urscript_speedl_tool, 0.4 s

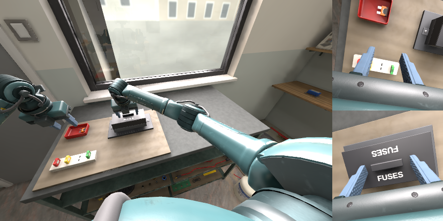R -211 398 468, -12 93 35, 96 1 29, 84. L -410 330 318, -9 95 31, 96 0 29, 50. Base. Camera 507, 0 62 78, 100 0 0

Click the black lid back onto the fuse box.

speedl(in_tool([-0.021, 0.031, -0.142, -0.01, -0.02, 0.00]), a=5) # right
rq_move(60) # right
speedl(in_tool([0.000, 0.000, 0.000, 0.00, 0.00, 0.00]), a=5) # left
rq_move(140) # left
set_base([0.000, 0.000, 0.000])
